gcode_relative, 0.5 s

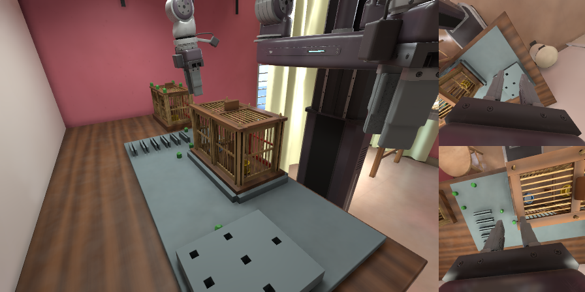R 383 -184 1022, -12 1 -99, 0 100 1, 34. L 366 340 1045, 1 0 -100, 71 71 0, 34. Base. Camera 650 434 1137, -45 -79 -43, -86 51 -3

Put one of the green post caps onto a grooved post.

T1 G91 G1 X13.2 Y-44.7 Z-102.6 A-0.1 B1.5 C-0.1 S34.5
T2 G91 G1 X0.3 Y-0.3 Z0.0
